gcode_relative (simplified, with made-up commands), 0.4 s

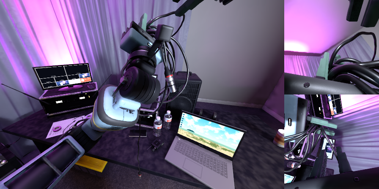R 461 11 787, 60 69 -40, 27 30 91, 23. L 489 97 759, 71 9 70, 58 -64 -51, 13. Head 14 26. Camera 137 21 696, 87 22 -43, 25 -97 0

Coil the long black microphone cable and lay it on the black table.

T1 G91 G1 X67.4 Y-13.9 Z11.0 A6.4 B15.9 C2.2 S0.1
T2 G91 G1 X0.0 Y-0.5 Z0.0 A0.0 B0.0 C0.0 S0.0
